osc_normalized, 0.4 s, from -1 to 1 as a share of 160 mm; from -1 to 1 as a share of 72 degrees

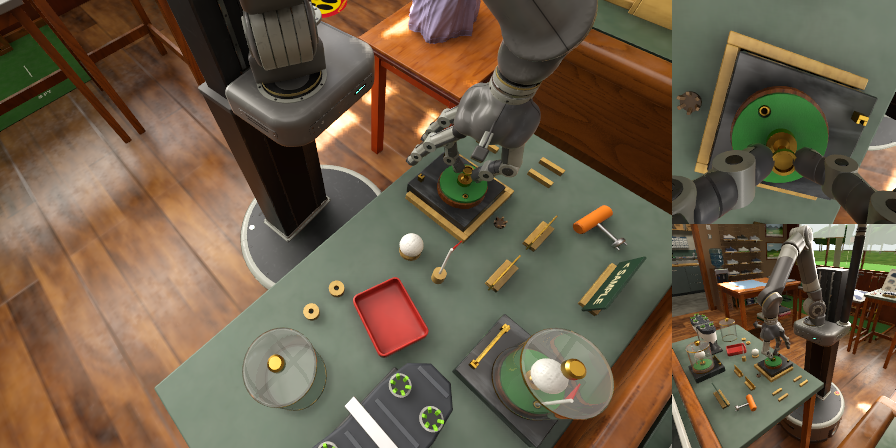R 460 44 956, -7 -4 -100, -98 -17 7, 13, tips 0 -19 175, 30 95 177, 0 17 178, -30 94 176. Base. Camera 582 -382 1501, -37 31 -88, 74 66 -8

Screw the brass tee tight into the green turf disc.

[0.000, 0.000, 0.000, 0.000, 0.000, 0.000, 0.79, 0.000, -0.106, 0.037, 0.000, 0.000, 0.000, 0.000, 0.161, 0.069, 0.000, 0.000, 0.000, 0.000, 0.000, 0.000]
